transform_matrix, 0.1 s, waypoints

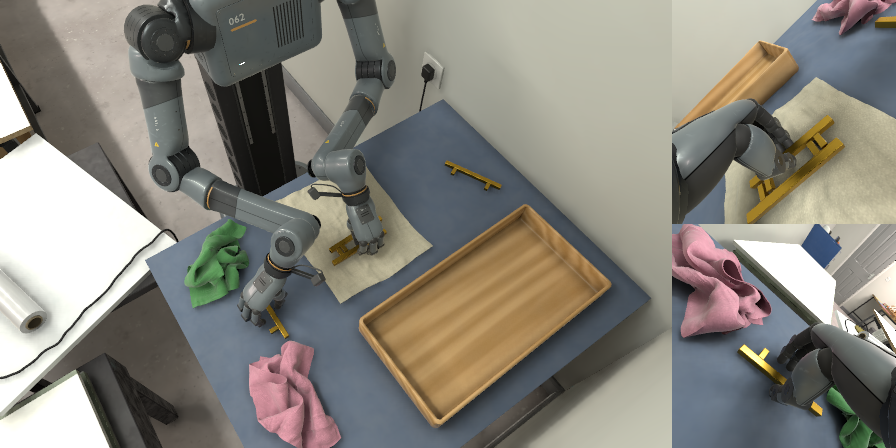R 541 -283 818, 2 0 -100, 12 -99 0, 33, tips 17 22 123, 26 72 124, 6 71 124, -15 71 121. L 516 -10 818, 0 0 -100, -100 8 0, 7, tips 17 -32 124, 24 -55 125, 6 -54 124, -13 -52 120. Base. Camera 984 -365 1938, -43 26 -87, 54 84 -1
right matrix: 0.993 0.120 0.015 0.541 0.120 -0.993 0.003 -0.283 0.015 -0.001 -1.000 0.818; gripper: 0.033; thumb: 0.017 0.022 0.123; index: 0.026 0.072 0.124; middle: 0.006 0.071 0.124; ring: -0.015 0.071 0.121
left matrix: -0.079 -0.997 0.003 0.516 -0.997 0.079 0.000 -0.010 0.000 -0.003 -1.000 0.818; gripper: 0.007; thumb: 0.017 -0.032 0.124; index: 0.024 -0.055 0.125; middle: 0.006 -0.054 0.124; ring: -0.013 -0.052 0.120
base: 0.000 0.000 0.000

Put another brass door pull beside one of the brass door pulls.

right matrix: 0.993 0.117 0.008 0.541 0.117 -0.993 0.002 -0.283 0.008 -0.002 -1.000 0.818; gripper: 0.019; thumb: 0.017 0.029 0.123; index: 0.025 0.065 0.124; middle: 0.006 0.062 0.124; ring: -0.013 0.061 0.121
left matrix: -0.079 -0.997 0.003 0.516 -0.997 0.079 -0.002 -0.010 0.002 -0.004 -1.000 0.818; gripper: 0.011; thumb: 0.017 -0.029 0.124; index: 0.024 -0.058 0.125; middle: 0.006 -0.057 0.124; ring: -0.013 -0.055 0.120
